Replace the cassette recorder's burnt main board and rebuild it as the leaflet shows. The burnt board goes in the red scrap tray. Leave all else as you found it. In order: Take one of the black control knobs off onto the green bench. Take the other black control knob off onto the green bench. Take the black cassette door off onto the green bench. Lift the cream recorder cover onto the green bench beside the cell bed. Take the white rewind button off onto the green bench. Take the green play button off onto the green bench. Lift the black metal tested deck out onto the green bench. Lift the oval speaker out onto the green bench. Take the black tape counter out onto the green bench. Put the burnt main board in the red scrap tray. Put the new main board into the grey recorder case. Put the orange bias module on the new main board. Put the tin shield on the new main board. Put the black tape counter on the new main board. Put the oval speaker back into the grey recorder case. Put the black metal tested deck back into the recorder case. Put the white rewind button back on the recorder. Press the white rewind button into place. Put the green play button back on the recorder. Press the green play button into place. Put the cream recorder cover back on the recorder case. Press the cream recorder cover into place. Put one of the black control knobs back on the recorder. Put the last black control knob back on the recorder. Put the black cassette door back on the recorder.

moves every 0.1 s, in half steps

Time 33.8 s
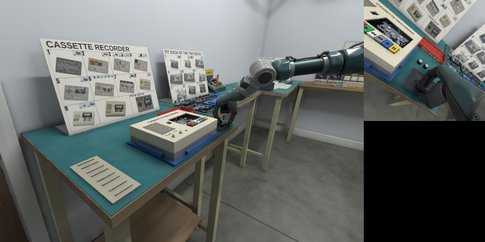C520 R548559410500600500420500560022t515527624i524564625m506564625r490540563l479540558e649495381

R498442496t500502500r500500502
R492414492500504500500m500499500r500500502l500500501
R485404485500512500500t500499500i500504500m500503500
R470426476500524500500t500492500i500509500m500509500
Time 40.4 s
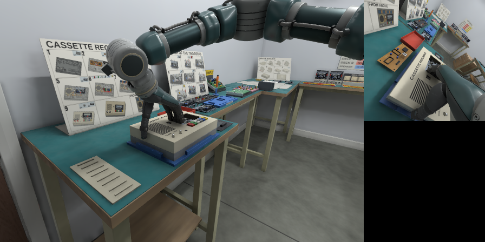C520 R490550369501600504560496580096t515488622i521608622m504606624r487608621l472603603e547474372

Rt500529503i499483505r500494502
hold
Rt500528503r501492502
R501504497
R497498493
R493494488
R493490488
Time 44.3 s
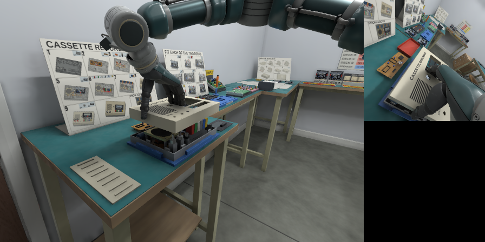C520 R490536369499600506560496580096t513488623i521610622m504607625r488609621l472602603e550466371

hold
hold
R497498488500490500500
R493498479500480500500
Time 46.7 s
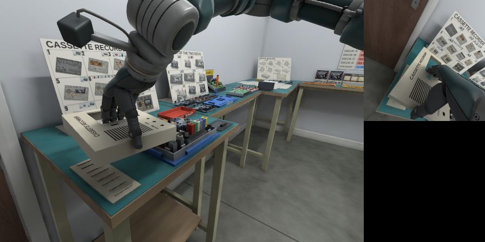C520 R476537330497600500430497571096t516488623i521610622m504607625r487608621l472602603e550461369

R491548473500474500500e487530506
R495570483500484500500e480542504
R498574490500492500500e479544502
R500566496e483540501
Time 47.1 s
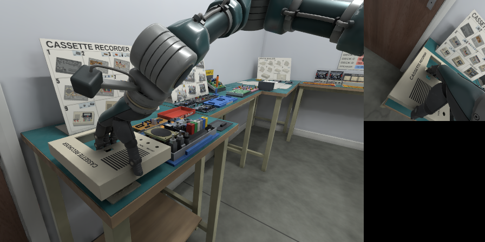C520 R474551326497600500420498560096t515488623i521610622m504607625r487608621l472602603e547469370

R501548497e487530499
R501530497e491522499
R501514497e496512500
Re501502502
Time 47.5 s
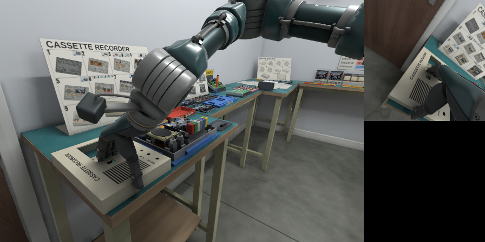C520 R475557326497600500420498560096t515488623i521610622m504606625r487608621l472602603e545473370

hold
hold
Rt496517502i500483504m501492501r501492502l500499501
Rt499506501i500495502m500497500r500496501l500500501
Rt500499500i500501500m500501500r500501500l500501500
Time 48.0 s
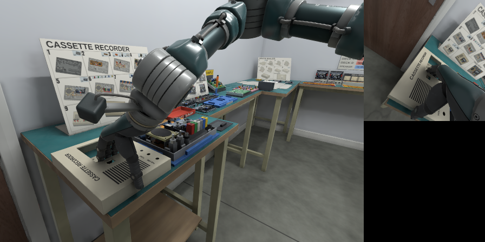C520 R475557326497600499420498560096t515488623i521610621m504607625r488609621l472602604e545473370

Ri500501500m500501500r500501499l500502498
Rt500499500i500501499m500501499r500501499l500501499
Rt500499499i500501498m500502498r500502499
Rt500496498i500505495m500505496r500505497l500507495
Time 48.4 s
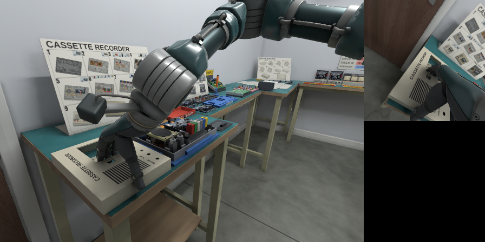C520 R475557326497600500420498560096t516485622i521613620m504609624r488611620l473600605e545473370

Rt499490495i500508494m500508495r500506496l499510494
Rt499495497i500506497m500505498r500503498
Ri500501500m500501500r500499500
R499496498t500502500i500497502m500498501r500499501l499503498
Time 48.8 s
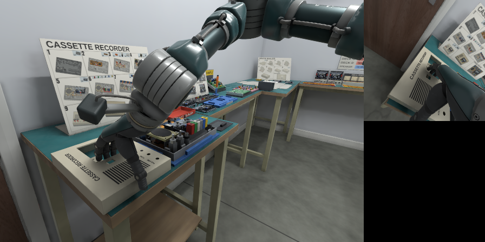C520 R475557326497600500420498560096t515478618i521620615m504616620r488616617l472609599e545473370

R499478498i500496503
R499458498t500501500i500496503
R501450497i500496503
R501456497
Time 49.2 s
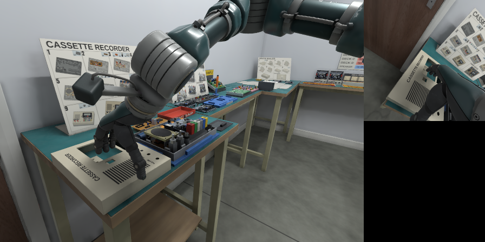C520 R475550326497600500420498560096t515480618i521614619m504614621r488615617l472611598e547470370

R501472497i500499501
Re504490500
hold
hold
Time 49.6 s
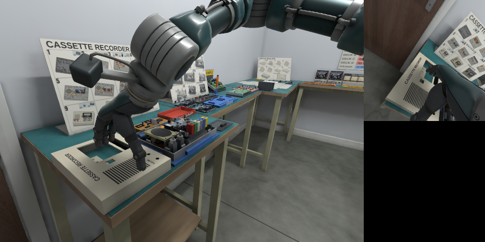C520 R475547326497600500420498560096t515480618i521613620m504614621r488615617l472611598e548467370

hold
Rt500501501i499499501m500493501r500498500
Rt500503502i497496502m500465498r500477503l501492505
Rt500506504i495494503m501442480r500444492l503463509
Rt500507504i495494503m502443458r502432461l506434490
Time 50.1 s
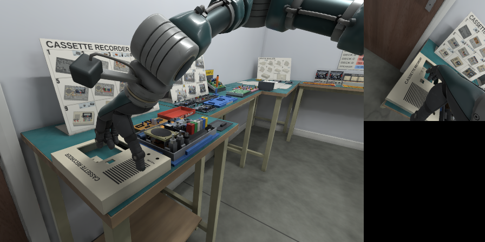C520 R475547326497600500420498560096t515483621i518610622m505576617r487586619l473597605e548467370

Rr502455451l506441460
Rm501489476r502483464l506471455
Rm501498490r501498487l501496474
Rl500500494
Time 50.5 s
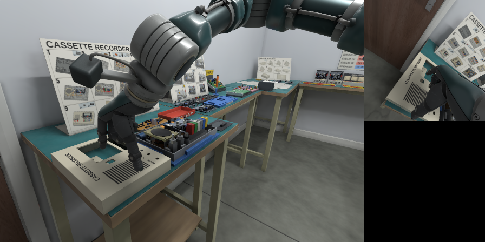C520 R475547326497600500420498560072t515488623i515606623m506544577r490540571l478539563e548467370

Rr500500495l501500497
R502494499t500503501i500490502
R507472506t500508501i500485502l500500498
R516454517t500511501i500484501
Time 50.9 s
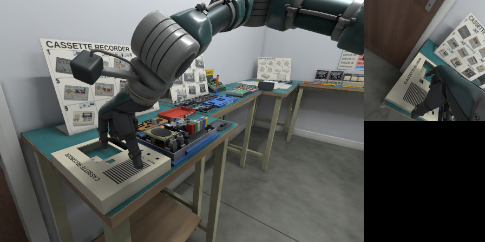C520 R475545327497600500420498560064t515491624i515597625m507544575r490540566l479539560e549466370

R539462544t500512500i500488500e559476536
R559482572t500511500i500488500e580484550
R570492587t500512500i500487500e597494558
R572498587t500513500i500488500e602502554
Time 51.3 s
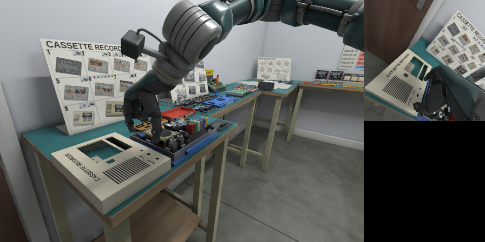C520 R486539341497600500420498560040t515507624i515580625m507544575r490540566l479539560e565462380

R571500585502502499500t500511500i500489500
R571500585t500510500i500495500
R571500585501502497500t500509500i500496500e615514533
R571500585t500499500e614514523
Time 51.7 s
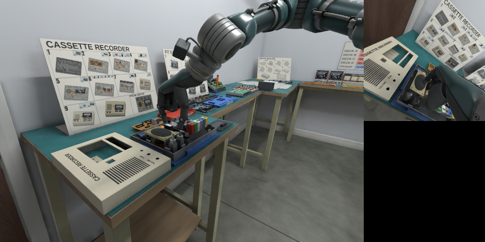C520 R502539360497600500421498561022t515520624i515570625m507544575r490540566l479539560e589465389

R570498581t501507499i501488498m500500498r500501498l500500499e613518515
R565498576502502499500t500502500i500499500m499500500r500501500l501500500
R553500562t500505500l501500500
R536500543t500507499i500496499m500499500r500499500
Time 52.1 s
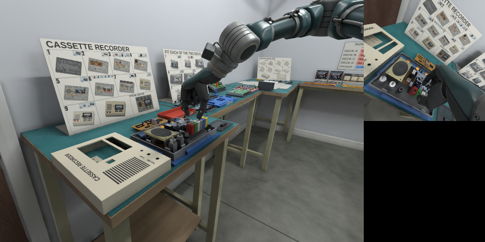C520 R514539375498600501422498562016t515523624i516565625m506544574r490541566l479539559e611469391

R518500521t500502500i500502500m501500500r500499500
hold
hold
Rm499500500
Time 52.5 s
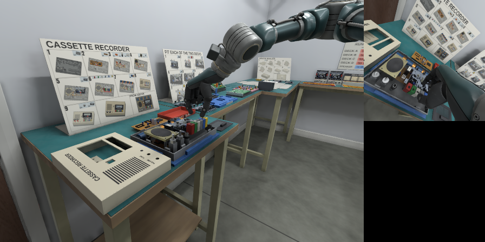C520 R518539379498600501422498562014t515526624i516567625m507544574r490540566l479539560e615471391

R501502497t500499500
R501518497501500497500
R501532497
R501536497501502497500
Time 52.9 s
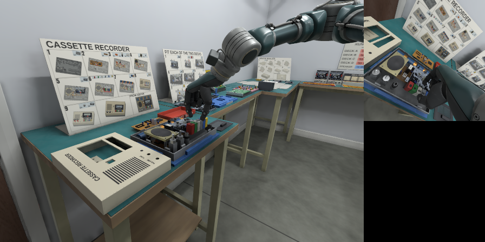C520 R518543379500600501422499562015t515525624i516568625m506544574r490540566l479539560e613472391

R501530497e491508504
R500516496500500500500e496502502
hold
hold
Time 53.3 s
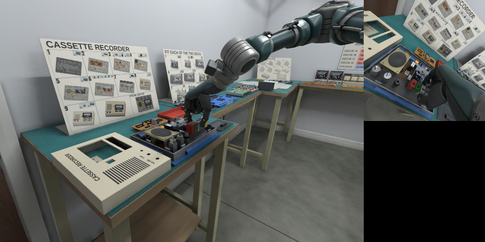C520 R518547379500600501422499563016t515525624i516568625m506544574r490540566l479539560e612473392

Rt500503500i499498500
Rt500505500i499497500
Ri499496500
Rt500504500i500496500
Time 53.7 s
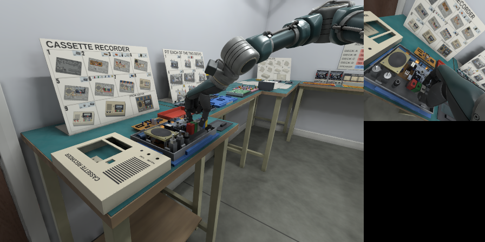C520 R518547379500600501422499563010t515529624i515565625m506543574r490540566l479539560e612473392

Rt500504500i500495500
Rt500499500i500495500
Rt500501500i500499500
Rt501508498i501494498m500500499r500501499l500500499
Rt502515496i502489496m500500497r500500497l500500497
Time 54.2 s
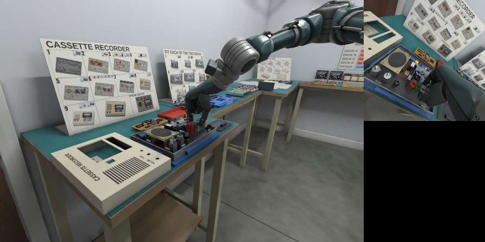C520 R518547379500600501422499563007t515531624i515562625m506544574r490540565l479539559e612473392

Rt502517495i503486495
Ri502486495m500500497r500500497l501500497
Rt501516495i502485495m500500497r500500497
Rm500500497r500500497l501500498
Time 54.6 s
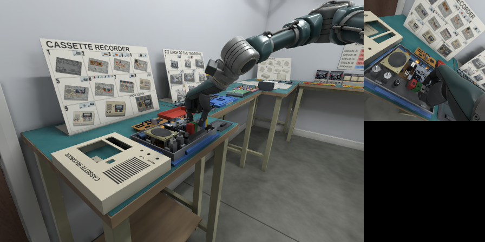C520 R518547379500600501422499563006t515531624i516562625m506544570r490540561l479539556e612473392

Rm500500497r500500497l500500498
hold
R499500498499500498500m500500497r500501497l500500498
R496498502494500492500
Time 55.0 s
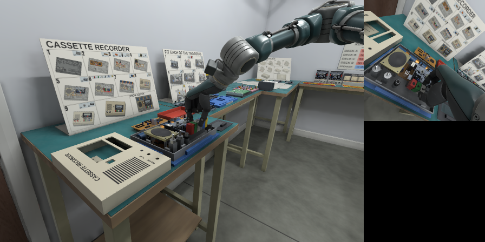C520 R518547379501600500422501563006t515532624i516562625m506544566r490540558l479539553e612473392

R494498502490500487500m500500497l500501498
R497496499495500493500
R502490495503500503500m500501498r499501499l500501499
R504482494508500509500
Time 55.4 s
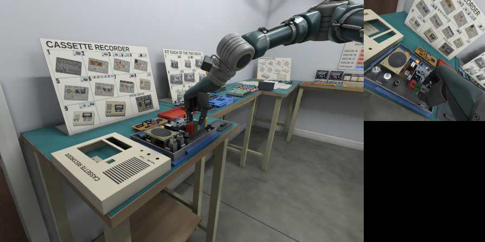C520 R518546379504600498422504563006t515532624i516562625m506545564r490541557l478541552e611471392

R505476496507500510500
R503468497505500507500t502516495m500500499r500502499l500501499
R502458499
R502450504e518476490
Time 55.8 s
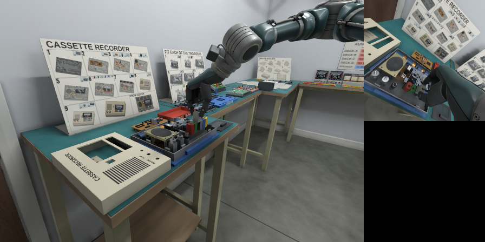C520 R518538379500600501422499563007t515532624i516562625m506545563r490543556l478542551e614471391

R506450519e528482490
R517468554e547506493
R527488584e557526495
R527498582
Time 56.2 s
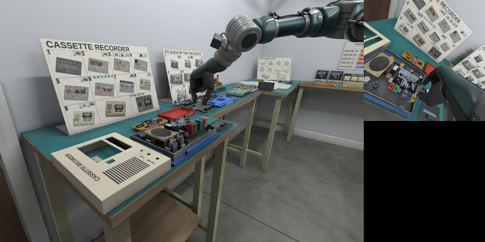C520 R523533392500600501422499563006t515532624i516562625m506545562r490543556l478542551e623471389

R521498563498500501500
R516500552e529532501
R516498552
R518500553
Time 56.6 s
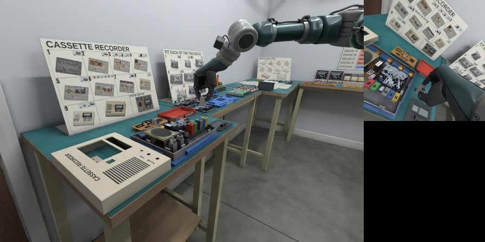C520 R526533405500600500422500563006t515532624i516562625m506545562r490543556l478542551e629476389

R518498553
R518498551
R517502556
R522514571
